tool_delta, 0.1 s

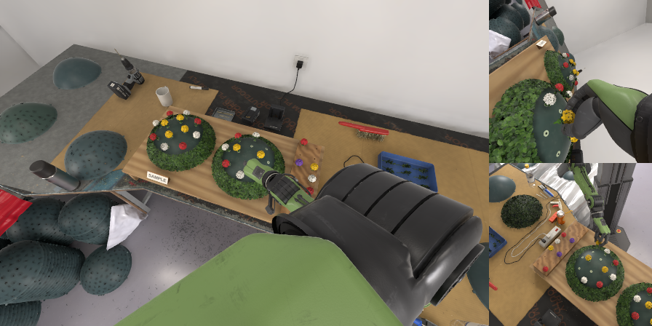R 40 683 362, 10 83 55, -86 -21 47, 23, tips 15 26 124, 24 65 126, 7 64 125, -10 40 64. Head -33 60. Camera 940, 0 87 50, 100 0 0

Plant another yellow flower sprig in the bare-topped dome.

R489541511502497501498t500502500i500500500m500499500r500500500 E501500
